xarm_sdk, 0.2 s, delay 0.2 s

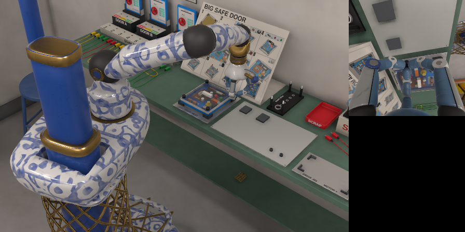R 385 -335 73, -1 0 -100, -53 85 0, 8, tips 0 -12 132, 10 5 133, -10 6 133. Base. Camera -970 -740 1061, 71 35 -61, 43 -90 -2
arm.set_servo_cartesian([384.8, -335.2, 73.0, 179.8, -0.6, -147.9])
arm.set_gripper_position(47)
arm.move_thumb(0.0, -12.2, 132.3)
arm.move_index(10.4, 5.5, 132.7)
arm.move_middle(-10.4, 5.6, 132.8)
base.move(0.0, 0.0, 0.0)

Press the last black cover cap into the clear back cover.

arm.set_servo_cartesian([442.5, -298.4, 58.7, 180.3, -0.2, -147.3])
arm.set_gripper_position(0)
arm.move_thumb(0.0, -3.1, 126.3)
arm.move_index(-2.6, -1.5, 122.7)
arm.move_middle(2.6, -1.4, 121.8)
base.move(0.0, -0.1, 0.0)
